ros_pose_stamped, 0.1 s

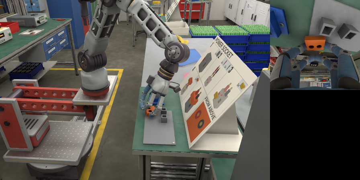R 642 -399 31, -45 -13 -89, 27 -96 1, 41, tips 18 -27 146, 18 30 146, -18 5 140, -18 -5 140. Camera 673 -1120 517, -9 87 -49, 100 9 -2
pose: {position: {x: 0.6417, y: -0.3991, z: 0.0313}, orientation: {x: 0.962, y: 0.133, z: -0.237, w: 0.036}}
gripper: {position: 0.0411}
thumb: {thumb_x: 0.0184, thumb_y: -0.0275, thumb_z: 0.1460}
index: {index_x: 0.0184, index_y: 0.0297, index_z: 0.1464}
middle: {middle_x: -0.0184, middle_y: 0.0054, middle_z: 0.1399}
ring: {ring_x: -0.0184, ring_y: -0.0052, ring_z: 0.1398}

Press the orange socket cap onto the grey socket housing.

pose: {position: {x: 0.6421, y: -0.3988, z: 0.0505}, orientation: {x: 0.960, y: 0.142, z: -0.236, w: 0.038}}
gripper: {position: 0.0266}
thumb: {thumb_x: 0.0184, thumb_y: 0.0025, thumb_z: 0.1343}
index: {index_x: 0.0184, index_y: -0.0133, index_z: 0.1274}
middle: {middle_x: -0.0184, middle_y: -0.0095, middle_z: 0.1320}
ring: {ring_x: -0.0184, ring_y: 0.0097, ring_z: 0.1319}
